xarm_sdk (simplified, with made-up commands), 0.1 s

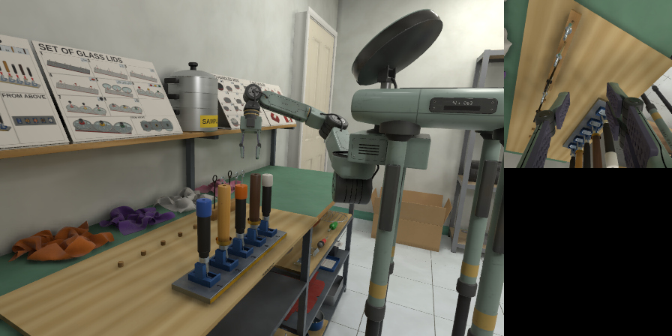R 635 -63 246, -14 27 -95, -89 -45 0, 46. Base. Camera 51 986 427, 47 -86 -19, -87 -48 3
arm.set_servo_cartesian([635.4, -62.7, 245.5, 179.7, 18.0, -63.5])
arm.set_gripper_position(328)
base.move(0.0, 0.0, 0.0)

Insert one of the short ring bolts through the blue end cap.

arm.set_servo_cartesian([667.4, -98.9, 219.5, 180.0, 22.1, -79.4])
base.move(0.1, -0.1, 0.0)
